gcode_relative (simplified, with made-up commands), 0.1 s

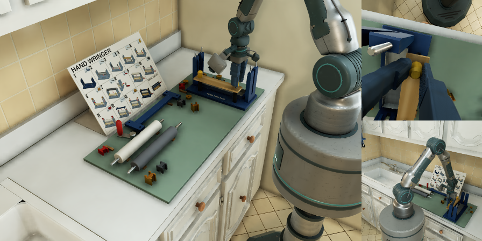R 347 -322 127, 1 0 -100, 43 90 0, 20. Base. Camera 290 936 852, 18 -78 -60, -98 -22 -2

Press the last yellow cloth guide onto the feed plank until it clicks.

G91 G1 X-0.1 Y0.3 Z-3.9 A0.0 B0.0 C0.0 S10.1
